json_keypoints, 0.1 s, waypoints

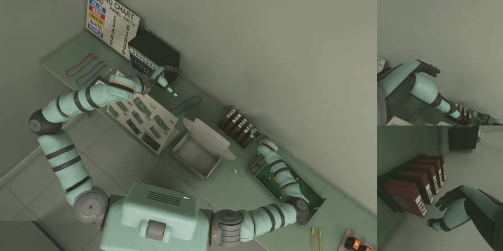R 541 -448 1014, 46 -47 -75, 69 73 -3, 29, tips 13 19 105, 18 60 106, 4 60 105. L 455 17 1489, 4 -86 -50, -100 -7 3, 81, tips 13 10 103, 18 -89 104, 3 -89 105. Base. Camera 18 -14 2149, 40 -4 -92, 14 -98 10
{"right": {"points": [485.0, -392.4, 1104.7, 523.8, -466.3, 1015.1, 557.4, -430.7, 1013.7], "thumb": [12.8, 18.5, 104.8], "index": [17.7, 60.2, 105.7], "middle": [3.5, 60.1, 104.9]}, "left": {"points": [449.7, 120.5, 1549.9, 404.9, 13.4, 1491.0, 505.2, 20.5, 1487.7], "thumb": [12.7, 10.3, 103.3], "index": [17.8, -89.0, 104.3], "middle": [3.4, -89.5, 105.3]}, "base": [0.0, 0.0, 0.000]}

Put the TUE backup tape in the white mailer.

{"right": {"points": [516.6, -381.0, 1102.1, 541.1, -435.0, 995.0, 571.3, -396.9, 993.8], "thumb": [12.3, 18.9, 104.0], "index": [17.7, 60.2, 105.3], "middle": [3.5, 60.9, 105.2]}, "left": {"points": [449.0, 120.7, 1550.1, 404.5, 13.6, 1491.1, 504.8, 20.9, 1487.9]}, "base": [-0.2, 0.2, 0.000]}
